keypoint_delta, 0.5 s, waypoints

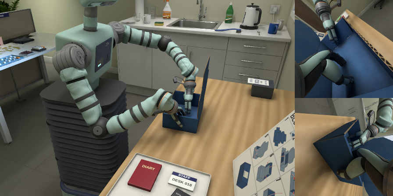R 157 623 896, 40 90 -18, 41 0 91, 19, tips 12 26 103, 18 58 105, 3 58 106. L 204 643 1057, 1 100 0, 6 0 100, 43, tips 12 -12 104, 17 -68 105, 4 -68 105. Base. Camera 658, 0 48 88, 100 1 0

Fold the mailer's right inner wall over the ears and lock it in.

R495505491514500523500499494t503525489i499484495m501483493 L500506501499501496500501505t502499500i500501501m500504501 B500500500
